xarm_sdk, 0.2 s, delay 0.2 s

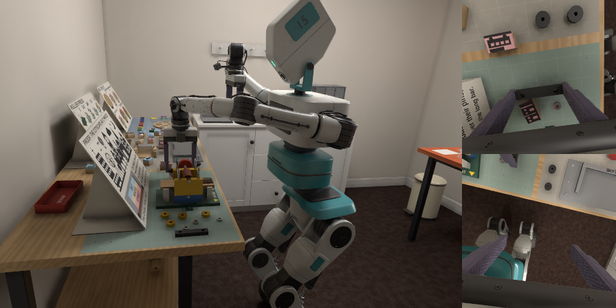R 261 -216 1082, 0 0 -100, 0 -100 0, 128. L 508 -104 880, 0 0 -100, -100 8 0, 91. Base. Camera 676 1054 1327, -30 -90 -31, -95 29 5
right.set_servo_cartesian([261.2, -216.5, 1081.8, -179.9, -0.1, -0.1])
right.set_gripper_position(850)
left.set_servo_cartesian([507.8, -104.5, 879.8, 179.9, 0.1, -94.5])
left.set_gripper_position(606)
base.move(0.0, 0.0, 0.0)

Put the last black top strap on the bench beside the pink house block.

right.set_servo_cartesian([261.4, -216.5, 1081.8, -179.9, 0.0, -0.1])
left.set_servo_cartesian([508.6, -104.3, 853.3, 180.0, 0.0, -94.6])
left.set_gripper_position(705)
